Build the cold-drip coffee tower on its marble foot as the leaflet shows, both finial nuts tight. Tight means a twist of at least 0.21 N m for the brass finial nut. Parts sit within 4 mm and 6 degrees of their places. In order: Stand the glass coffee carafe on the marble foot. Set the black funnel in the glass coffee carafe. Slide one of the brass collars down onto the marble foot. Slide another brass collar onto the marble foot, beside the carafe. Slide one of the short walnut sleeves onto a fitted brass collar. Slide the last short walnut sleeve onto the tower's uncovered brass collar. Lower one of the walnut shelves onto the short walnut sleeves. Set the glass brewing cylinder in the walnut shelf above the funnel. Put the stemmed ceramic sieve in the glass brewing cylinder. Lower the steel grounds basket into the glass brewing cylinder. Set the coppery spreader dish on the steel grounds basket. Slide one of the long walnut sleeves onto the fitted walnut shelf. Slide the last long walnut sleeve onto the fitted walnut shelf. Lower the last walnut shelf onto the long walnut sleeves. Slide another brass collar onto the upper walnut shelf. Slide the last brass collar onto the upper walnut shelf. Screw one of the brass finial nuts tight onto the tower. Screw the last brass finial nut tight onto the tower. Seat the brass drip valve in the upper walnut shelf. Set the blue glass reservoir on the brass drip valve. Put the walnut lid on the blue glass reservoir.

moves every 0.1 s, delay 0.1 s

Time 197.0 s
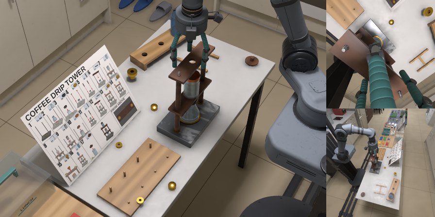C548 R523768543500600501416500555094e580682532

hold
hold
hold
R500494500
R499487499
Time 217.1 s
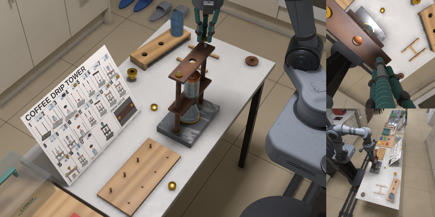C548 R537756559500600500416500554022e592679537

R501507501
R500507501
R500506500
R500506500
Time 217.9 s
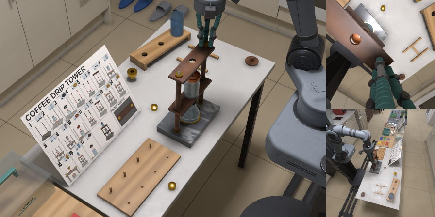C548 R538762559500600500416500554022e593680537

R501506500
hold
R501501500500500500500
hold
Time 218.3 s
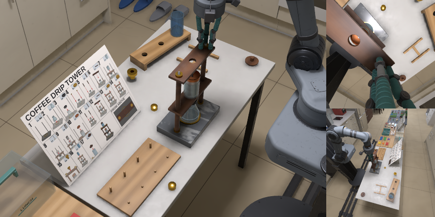C548 R538764559500600500416500554022e592680537

hold
R501500500500500500518
hold
hold
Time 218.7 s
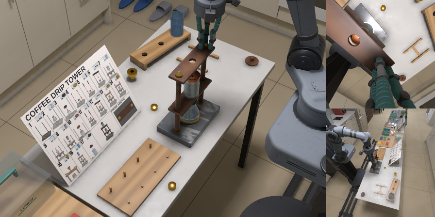C548 R538764559500600500416500554023e593680537

hold
hold
hold
hold
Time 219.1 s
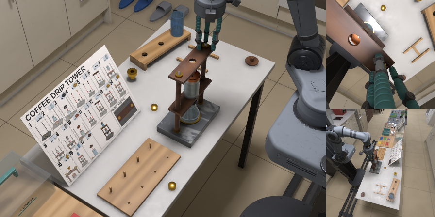C548 R538764559500600500416500554040e593680537

hold
R500494500
R499487500
R497484501
R493486502500499500500
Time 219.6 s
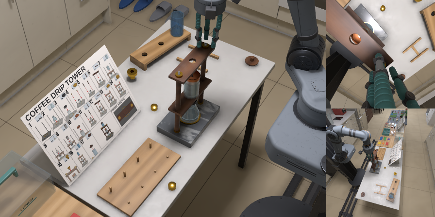C548 R538761559500600500416499554040e593679537

R482496507500498499500
R471507510500497499508
R461515514500496500500
R455519515500495501500
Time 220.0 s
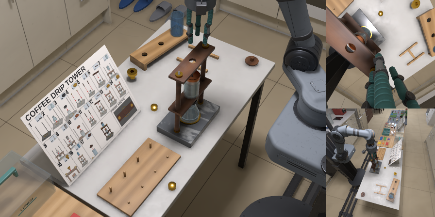C548 R529760562501600500414500551043e585682539

R454525514500494501500
R456531511501494501500
R462538505501494501500e466527508
R469544499501495501500
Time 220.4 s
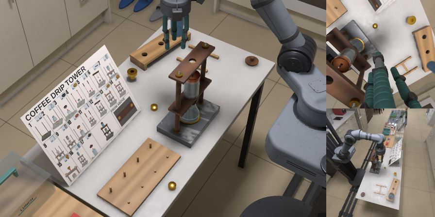C548 R510772567501600499410501544048e566691544

R478548495500496502500
R483551491500496502500
R487552489501497501500
R488552488501497501500
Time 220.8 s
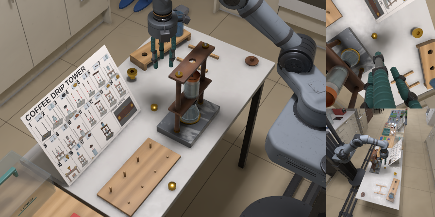C548 R501793565501600499407501538048e555702546

R488552488500497502500
R489552488500497502500
R489548489500497501500
R490543490500497501500
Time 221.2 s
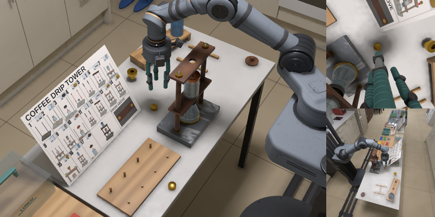C548 R496816559501600500406501534048e547713545

R493531493500498501500e491522499
R496519495
R498508498
R499503499
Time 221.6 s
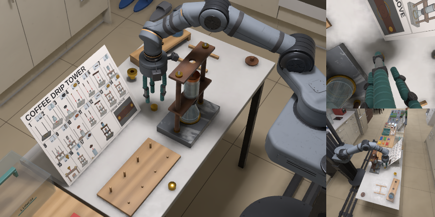C548 R493828557501600500405501531048e541722544

hold
hold
R501505501
R501511501500499500500
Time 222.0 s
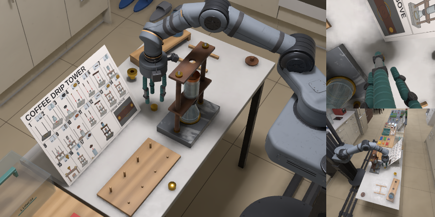C548 R493828557500600500405500531048e541722544

R500517500
R499520500
R500521501
R500520501
